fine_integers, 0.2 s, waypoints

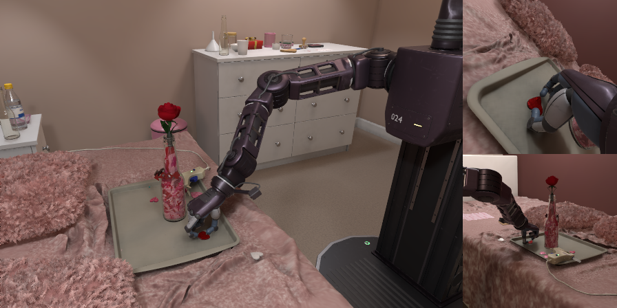R 654 -81 3, 18 4 -98, 96 20 19, 15, tips 14 20 91, 14 57 91, 6 38 54, -9 36 48, -18 35 44. Camera 861 524 514, -39 -82 -42, -91 42 1
65448,-8143,335,19035,23420,2247,1517,1426,1956,9117,1433,5674,9094,550,3792,5421,-858,3570,4825,-1812,3474,4389

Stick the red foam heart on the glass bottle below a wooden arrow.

65457,-8117,227,19020,23425,2214,52,1415,2892,8788,1609,4602,8668,551,3789,5416,-866,3586,4784,-1798,3518,4363
